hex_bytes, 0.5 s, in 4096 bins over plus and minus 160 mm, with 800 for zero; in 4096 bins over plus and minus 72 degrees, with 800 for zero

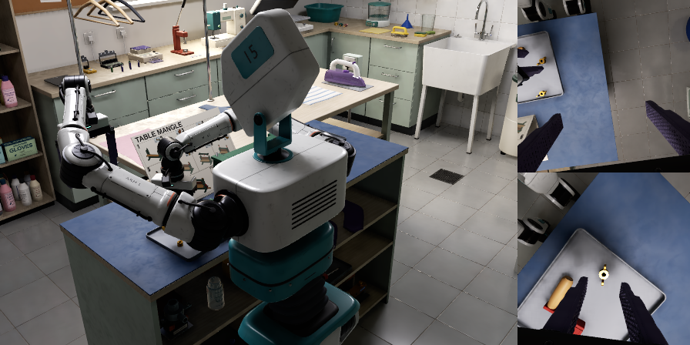R -270 843 1362, 0 100 0, -98 0 21, 50. L -488 633 1300, 0 100 0, -70 0 -71, 128. Base. Camera 922, -1 44 90, 100 2 0

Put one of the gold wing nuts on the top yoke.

82B7FF912800800800C87800800800800800800000800800800
